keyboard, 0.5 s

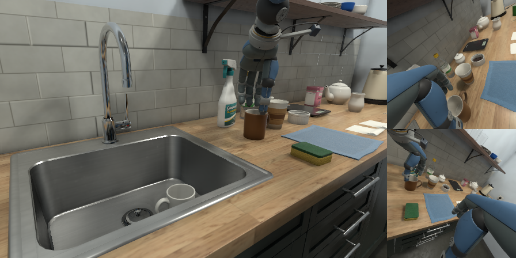R 538 104 537, 0 100 0, 16 0 99, 154, tips 26 -17 196, 37 167 199, 7 168 200, -22 168 194. L 231 161 815, 0 100 0, -3 0 -100, 101, tips 27 -11 198, 37 -138 200, 7 -138 199, -22 -139 194. Camera 458, 1 30 95, 100 -2 0

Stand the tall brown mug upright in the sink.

L> a1 f50 w1
